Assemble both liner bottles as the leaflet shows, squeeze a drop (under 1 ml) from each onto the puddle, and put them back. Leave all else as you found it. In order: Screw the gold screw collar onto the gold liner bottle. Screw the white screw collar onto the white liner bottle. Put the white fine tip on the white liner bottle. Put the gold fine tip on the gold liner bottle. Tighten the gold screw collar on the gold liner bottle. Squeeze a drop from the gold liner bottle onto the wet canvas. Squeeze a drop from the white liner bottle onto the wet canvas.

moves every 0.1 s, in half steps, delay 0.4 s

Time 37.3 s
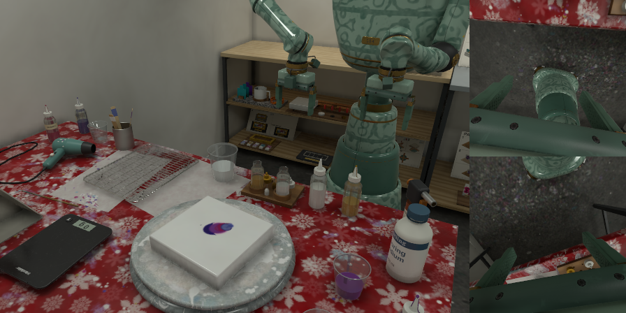C528 R547614542500600501577501436110e517520594 L604607496499600500423499564110e659571541

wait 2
R502498501500504500500
R502496499500510500500
R503494497500518500500
R505492497500524500500
R507490498500530500500e501496496
R507488496500536500500e499492498
R508486494500542500500e499492496
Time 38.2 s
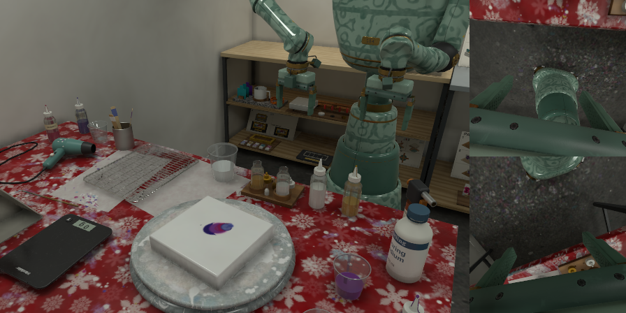C528 R547613541500600501572501431110e517520594 L604607496499600500423499564110e659571541

R508484494500550500500e501496496
R508482492500556500500e501496496
R510480492500560500500e501496496
R510480492500564500500e502498494
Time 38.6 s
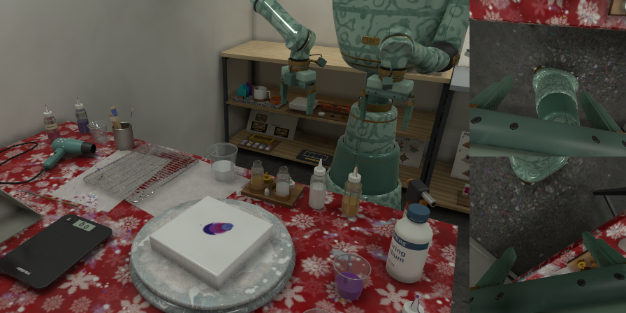C528 R549611540500600501551501414110e517519593 L604607496499600500423499564110e659571541

R513478491500570500500e502496494
R513476491500574500500e502496494
R513474491500576500500e499492496
R515474491500580500500e499492496
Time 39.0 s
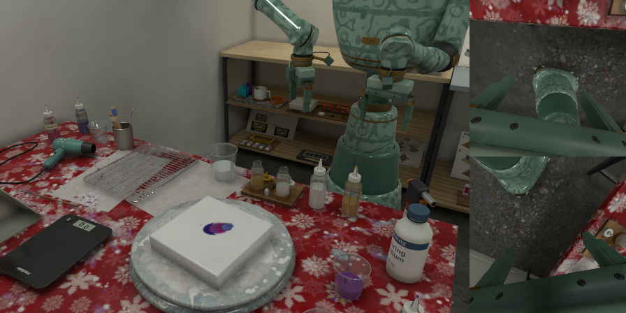C528 R551607538500600501509501400110e518518593 L604607496499600500423499564110e659571541

R514472493500582500500e501494496
R514472493500584500500e501492496
R514472493500586500500e502492494
R514472493500588500500e502494494
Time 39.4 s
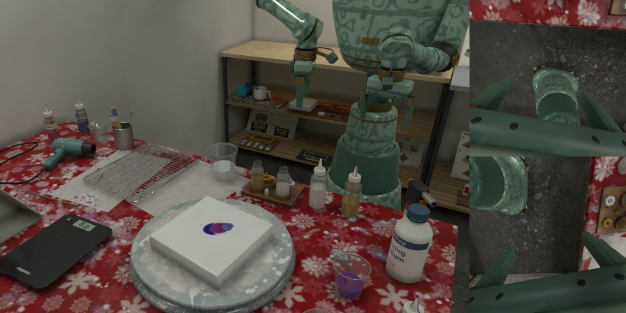C528 R554601536500600501453501412110e518517591 L604607496499600500423499564110e659571541

R512472493500588500500e502494494
R512472493500586500500e502494492
R514472495500584500500e502494492
R514470495500584500500e502492494
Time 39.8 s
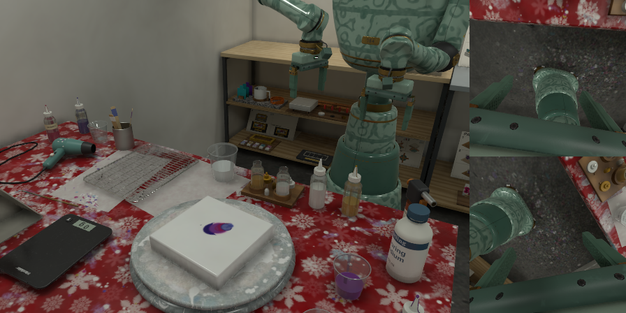C528 R557595535500600501410501457110e518515590 L604607496499600500423499564110e659571541

R514472495500584500500e502492494
R513474497500580500500e501494496
R511476497500576500500e502494494
R511476497500574500500e502494494
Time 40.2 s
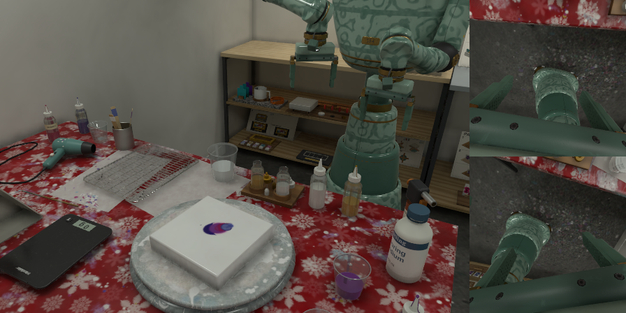C528 R559588533500600501404500527110e518514589 L604607496499600500423499564110e659571541

R511476499501570498500e501494496
R509478498500564500500e501494496
R508480500500558500500e501494496
R508482500500554500500e501496496
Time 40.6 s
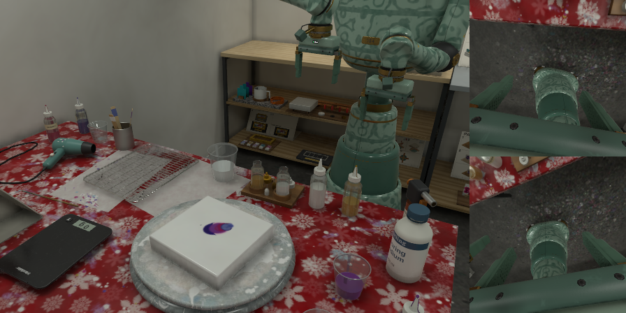C528 R562584533500600501429500570110e519513588 L604607496499600500423499564110e659571541

R506484500500548500500e501496498
R506486500500542500500e501496498
R506488500500536500500e501496496
R504490501500528500500e501498498
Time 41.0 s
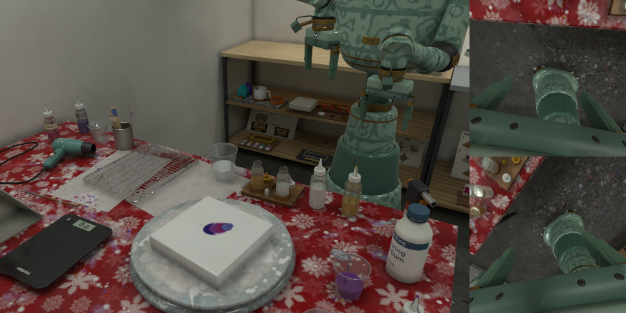C528 R563579532500600500467500594110e519511587 L604607496499600500423499564110e659571541

R502492501500522500500e501498498
R502494501500516500500
R502496501500508500500
R502498501
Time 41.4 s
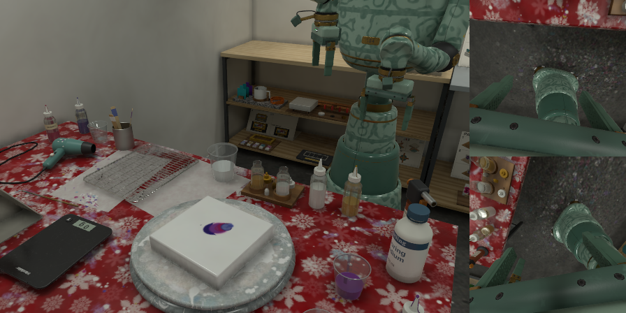C528 R565577532500600500494500600110e519511587 L604607496499600500423499564110e659571541

hold
hold
R513500491 L501486513496506509500
R526500478500500500493 L504472526490514522500
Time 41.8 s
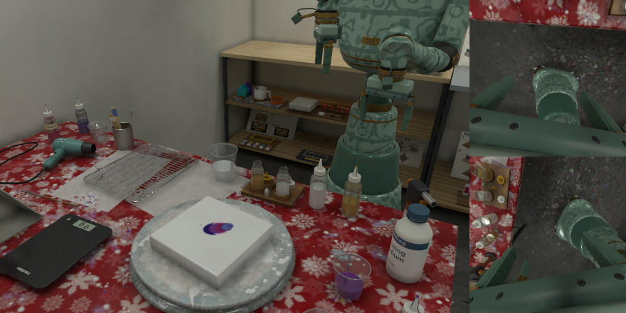C528 R565576532500600500501500600110e519511587 L604607496499600500423499564110e659571541

R549498463 L507458543484524539500
R565498451500500500477 L509452560476532552467
R570498446 L508462570469534556500
R565498449 L507474574464534557460e670476537
R552498458 L505482574460534558477e666456546
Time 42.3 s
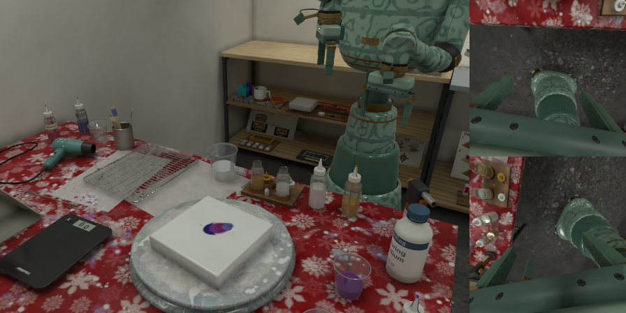C528 R570576528500600500501500600103e523511581 L604601501483598493430493571110e669573544

R537500470 L506484570457530555500
R521500485 L507486560463524546500
L505488545473516532500
L502494523485508519500
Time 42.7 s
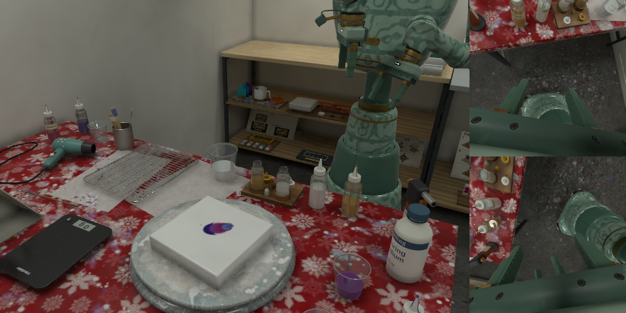C528 R582576518500600501501499600085e535512569 L606596514448583481451489586054e703569551

L499500510494504507500
hold
hold
hold
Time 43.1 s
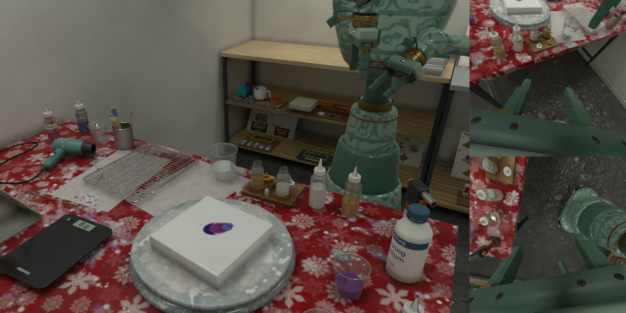C528 R586576515500600500501500600085e538512567 L607593526424559473466499594054e720560557

B501499501
B505496502
B509493504
B512490506
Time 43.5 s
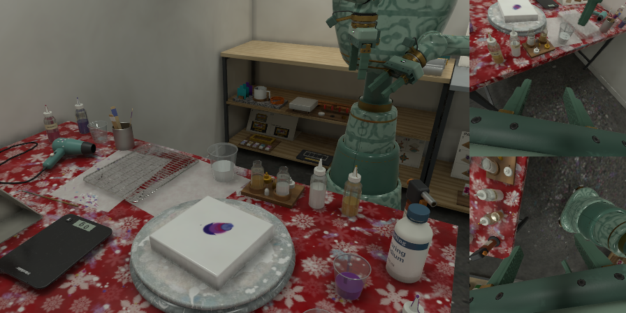C528 R586576515500600500501500600085e537512567 L607593526423558473467500594054e720560557

B516487507
B520484508
B523481510
B525478512
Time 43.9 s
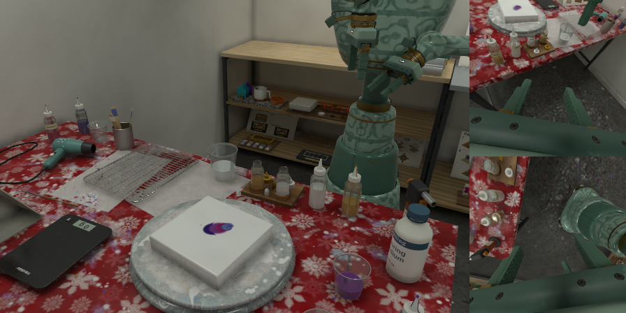C528 R584576514500600500500500600085e534512565 L604593525423557473466500594054e716560557

R498500499 B528477513
B531475514
B533473515
B534472515
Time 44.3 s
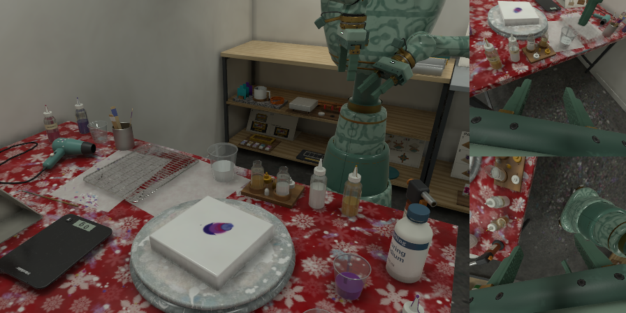C528 R575576510500600500498500600085e522512560 L595593522424558470464500593054e705560557

B535472516
B535472516
B535471516
B535471516
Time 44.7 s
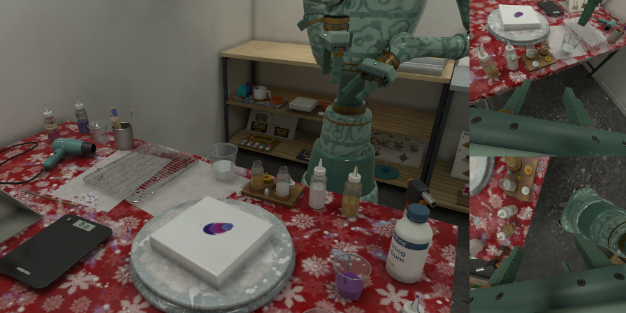C528 R561576504500600500493500600085e506512551 L581593517425558467460500592054e689560556

B534472515
B532474514
B530476514
L504498501 B529477513
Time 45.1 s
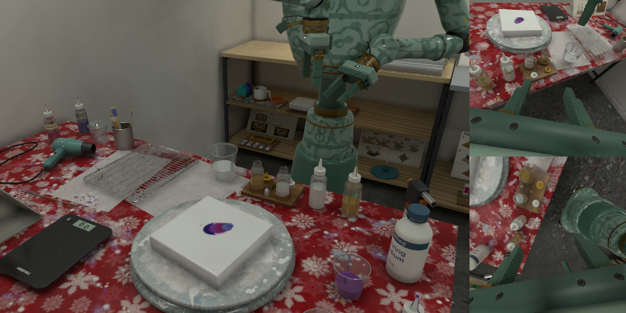C528 R547576497500600500489500599085e490512541 L566593511427558464455500590054e672560555

B526479512
B523481511
B519484509
B516486507
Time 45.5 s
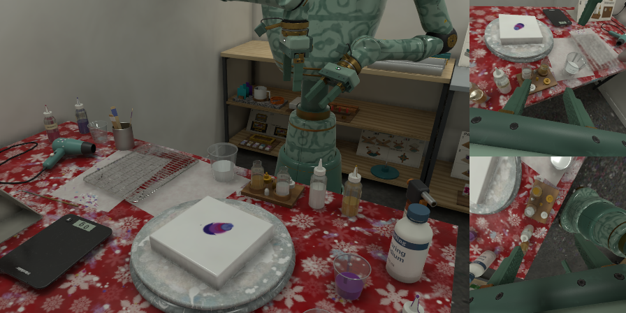C528 R534576489500600500484500599085e475512532 L552593504428558461452500588054e657560553

B512489505
B508493504
B505496502
hold
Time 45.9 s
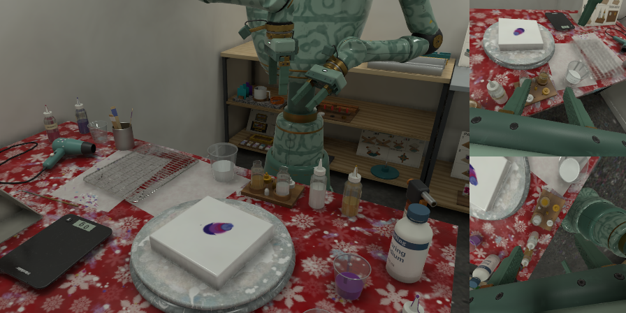C528 R525576484500600500481500598085e466512525 L543593499430558458449500586054e647560552

hold
hold
hold
hold
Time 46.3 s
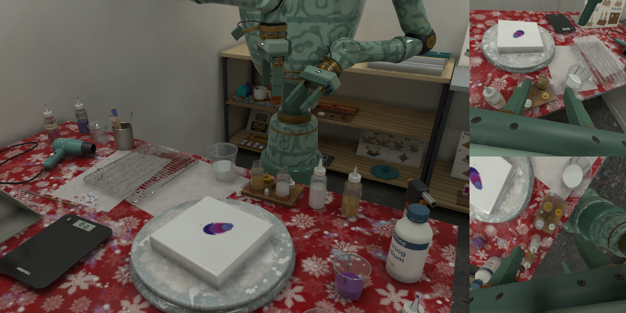C528 R522576482500600500480500598085e463512524 L540593498430558458448500586054e644560551

R500502500 L500502500
R500512500e499510498 L500512500e499512504
R500526500e499522496 L500524500e496526507
R500538500e497534495 L499538502e496536507
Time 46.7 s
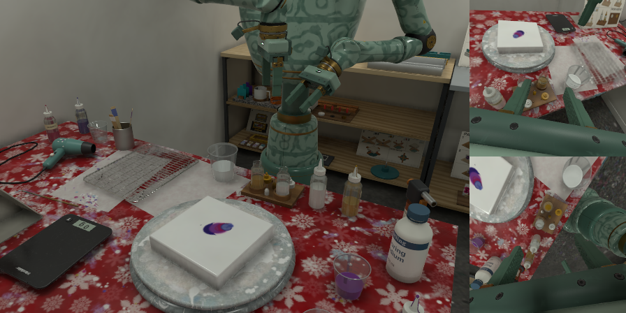C528 R522576482500600500481500598085e463512524 L540593498430558458448500586054e644560551

R500546500e497540495 L499546502e497538505
R499552502e497544495 L500552500e497540505
R501548502e497544495 L500548500e497540503
R500542500e497540495 L500542500e497540503
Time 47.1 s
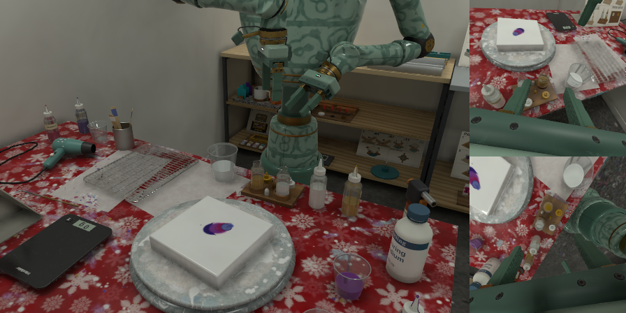C528 R522582482500600500481500598085e463517523 L540598498430558458448500586054e644564552

R500538500e495540495 L500540500e497538503
R500540500e495540495 L500540500e497538503
R500542500e496540493 L502540501e499538504
R500542500e496542493 L502540501e499540502
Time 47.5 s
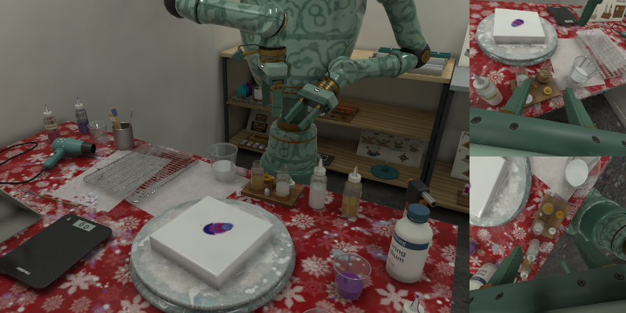C528 R522593482500600500480500598085e463526522 L540610498430558458448500586054e643573553

R499542502e496544493 L500544500e498540501
R500542500e496542493 L500542500e497538503
R500540500e496542493 L499540502e497538503
R500540500e494542492 L499540502e497538503
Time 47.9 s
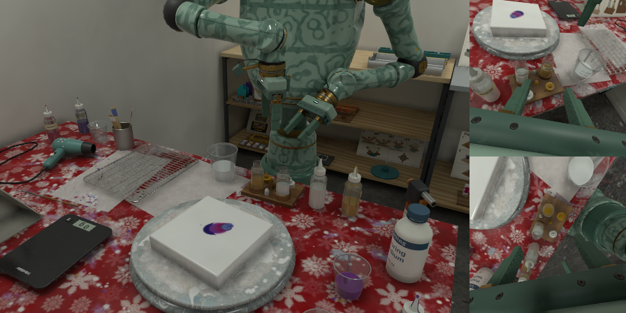C528 R522601482500600500481500598085e462535521 L540618498430558458448500586054e643582554

R499540502e494540492 L500540500e497538503
R499532502e494536490 L500532500e497536503
R500518500e494524492 L499518502e497526503
Le497512503
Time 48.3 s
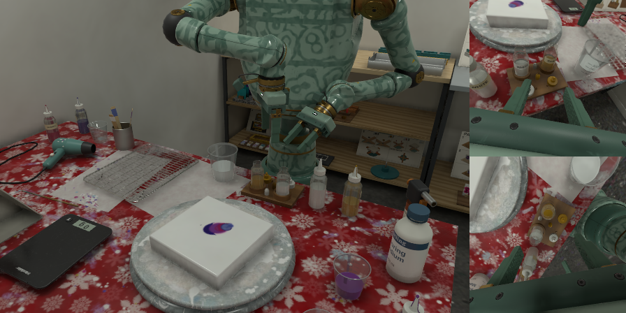C528 R522612482500600500481500598085e461544519 L540628498430558458448500586054e642590555

L500500500
hold
hold
hold
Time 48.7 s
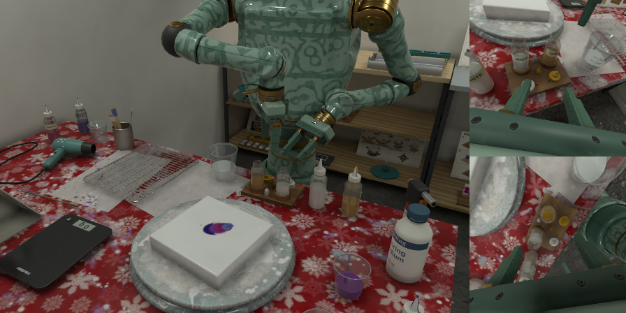C528 R522615482500600500481500598085e460549517 L540631498430557458448500586054e642595555

R501500504500484500500 L498510499
R500500506500462500500 L496518499
R500500508500434500500 L495520497
R499500512500412500500 L495518497
R500500515500396500500 L497510497
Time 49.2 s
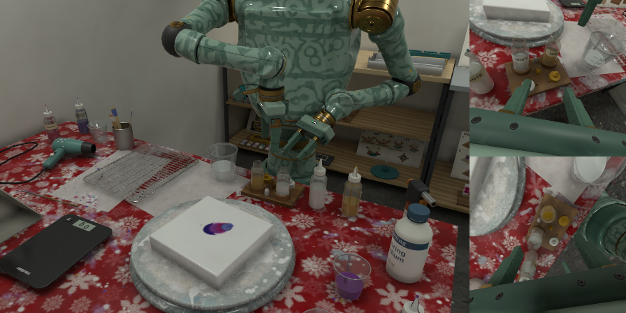C528 R522615483500600500476500597085e460549517 L540632498430558458448500586054e642595555

R500498515500390500492
R500498515499386502500
R500500516499386502482
R500500516500386500500
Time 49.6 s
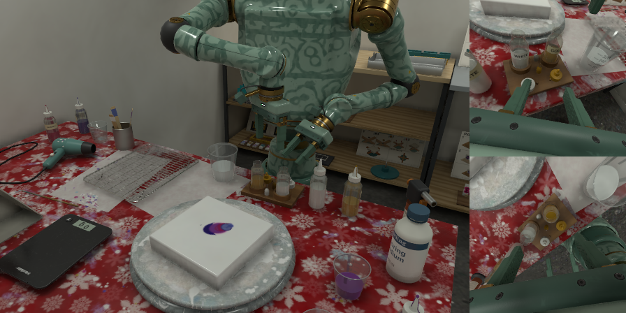C528 R522615484500600500432500573085e459544517 L539636497430558458448500586054e641597555

R500500515500386500488
R500502515500386500500
R500508516500386500488
R500522516500384500500
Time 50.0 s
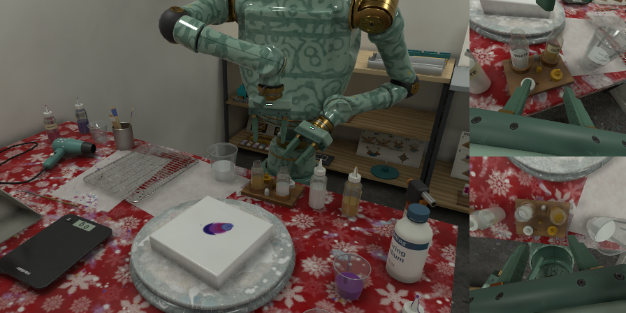C528 R522615488500600500400500497065e459537516 L539636497430558458448500586054e641597554

R500540515499386502500
R500560515499394502500
R499574512500406500500
R499576510500430500500
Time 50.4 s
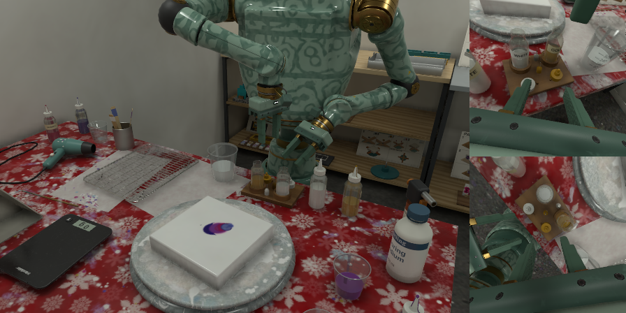C528 R522616491500600500436500423041e460533516 L539636497430558458448500586054e641597554

R500570506500456500500
R501554502500478500500
R500536500
R500516500
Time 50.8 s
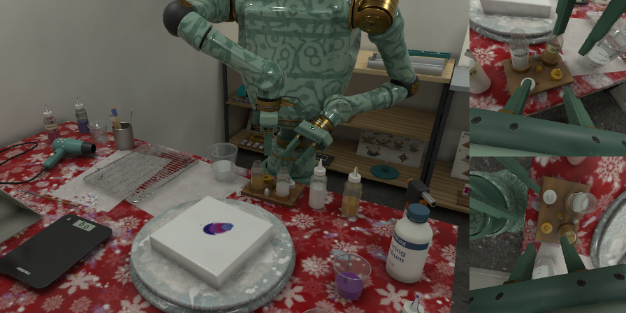C528 R522630494500600500506500400041e464538514 L539636497430558458448500586054e641597554

hold
hold
R499500502
hold
